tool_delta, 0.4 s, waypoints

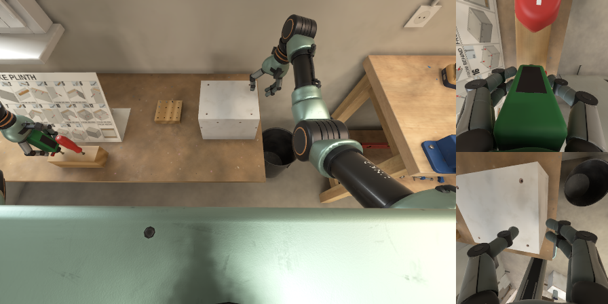R 126 557 525, -29 96 2, 96 29 0, 44, tips 0 -31 145, 12 30 147, -12 30 147. L -671 631 322, 1 100 -3, -1 -3 -100, 48, tips 0 33 146, 12 -32 147, -12 -32 147. Base. Camera 773, 0 91 42, 100 0 0

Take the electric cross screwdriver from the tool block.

R500500500500500500501t500500500i500500500m500500500 L500500504500500500501t500500500i500500500m500500500 B500500500
